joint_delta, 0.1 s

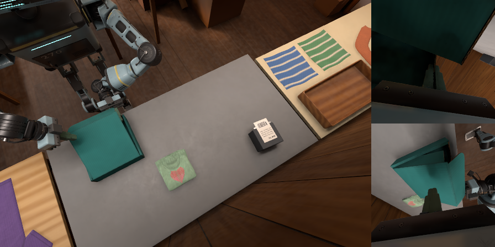R joints 139 30 -102 85 115 -69 -29, 583 -89 229, 10 36 -93, -99 16 -4, 0. L joints 108 24 -117 119 -18 -105 122, 550 93 122, 100 6 -2, -7 98 -16, 3. Torso joints 373. Base. Camera 971 198 956, -28 19 -94, 49 87 2

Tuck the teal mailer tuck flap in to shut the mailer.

R486463512452514472454502 L499500501501499499502502 B500500500
